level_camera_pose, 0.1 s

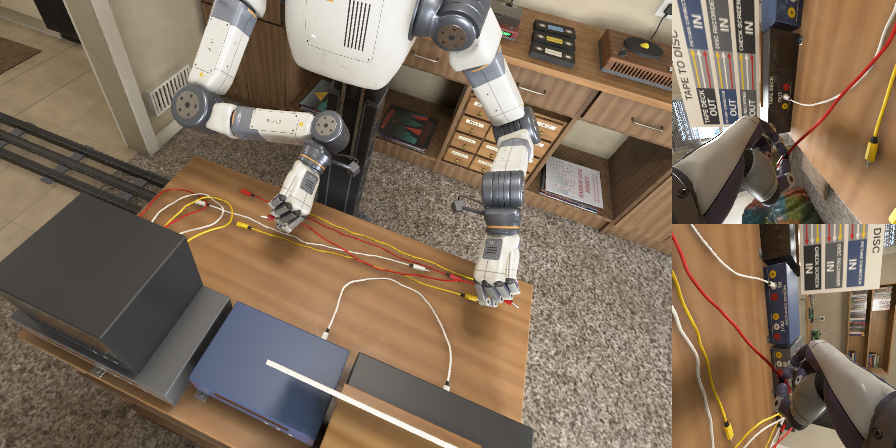R -63 659 507, -66 75 -10, 11 -4 -99, 2, tips 18 34 106, 18 57 108, 7 45 63, -10 43 56, -22 42 51. L 402 654 339, 55 73 -41, 65 -6 76, 2, tips 18 -35 106, 20 -57 108, 6 -45 62, -10 -43 56, -22 -41 51. Camera 1572, 8 79 61, 99 -10 0
R484665377434575490511496401002t500500500i500500500m500500500r500500500l500500500 L601663335555573459565494576002t500500500i500500500m500500500r500500500l500500500

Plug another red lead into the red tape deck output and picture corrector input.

R489661373437574477528494404000t501507496i501494496m500499500l501499501 L597660334549572451577491564000t501493497i501507496m500500501l501501501
